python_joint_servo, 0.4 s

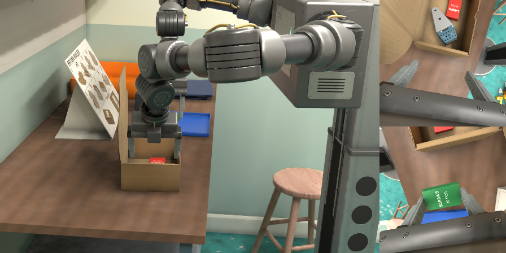R joints 100 26 -111 121 -71 -1 93, 438 -180 117, 0 0 -100, 100 -1 0, 70. L joints 95 46 -106 111 -55 11 64, 489 206 136, -2 -43 -91, -100 4 0, 100. Torso joints 745. Base. Camera 521 1539 653, -8 -94 -32, -100 8 4
right.servo_j([1.738, 0.457, -1.939, 2.106, -1.243, -0.020, 1.629])
right.gripper.move(0.070)
left.servo_j([1.661, 0.803, -1.847, 1.930, -0.959, 0.188, 1.114])
left.gripper.move(0.100)
torso.move(0.745)
base.move(0.000, 0.000, 0.000)

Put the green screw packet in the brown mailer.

right.servo_j([1.744, 0.180, -1.954, 1.883, -1.181, 0.054, 1.709])
right.gripper.move(0.069)
left.servo_j([1.659, 0.800, -1.848, 1.927, -0.959, 0.188, 1.114])
